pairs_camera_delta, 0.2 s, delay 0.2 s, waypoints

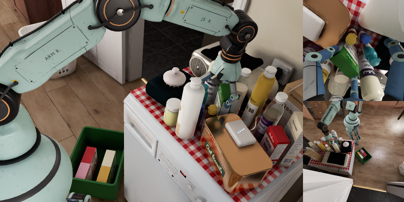R 225 -21 939, -7 72 69, -44 -64 63, 111, tips 0 -49 148, 75 43 143, -46 31 148. Camera 1629, 7 -72 -69

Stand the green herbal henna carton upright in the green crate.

position x=+0 y=+0 z=+0 rotation rx=+0.4 ry=-0.1 rz=+0.1 grip=-14 thumb thumb_x=+0 thumb_y=+12 thumb_z=-1 index index_x=+2 index_y=+1 index_z=+0 middle middle_x=+9 middle_y=-11 middle_z=+0
